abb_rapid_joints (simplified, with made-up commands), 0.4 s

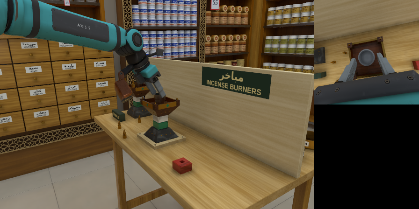R joints -5 -3 104 -12 49 -157, 735 27 197, 50 -11 -86, -22 -98 0, 56. Camera 110 -587 395, 68 68 -27, 70 -72 -3
MoveAbsJ [-5.2,-2.8,104.3,-11.6,49.3,-156.9], v10, fine, tool0;
g_MoveTo 55.6;

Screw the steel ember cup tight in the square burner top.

MoveAbsJ [-3.4,2.3,94.7,-4.2,68.2,-162.8], v100, fine, tool0;
g_MoveTo 59.6;
